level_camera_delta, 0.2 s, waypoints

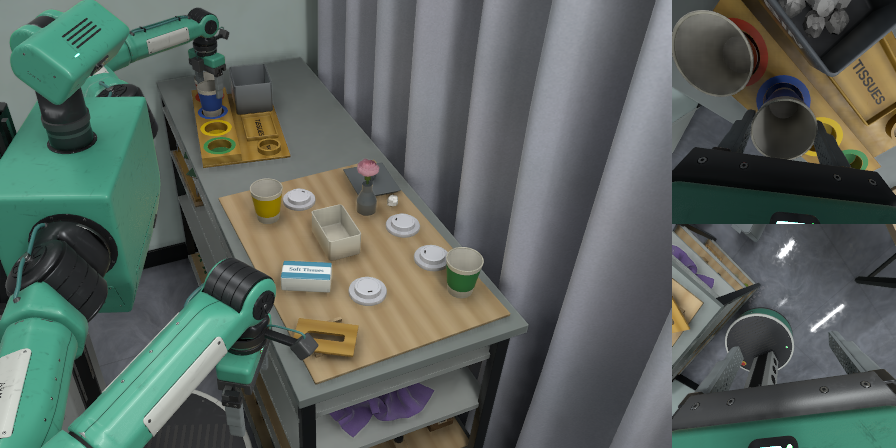R -120 820 621, -1 100 0, -19 0 -98, 110. L -371 970 1846, 0 100 0, 77 0 -64, 71. Base. Camera 1080, 0 63 78, 100 -1 0

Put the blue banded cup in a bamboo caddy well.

R500500500 L500515500500500500498 B500500500
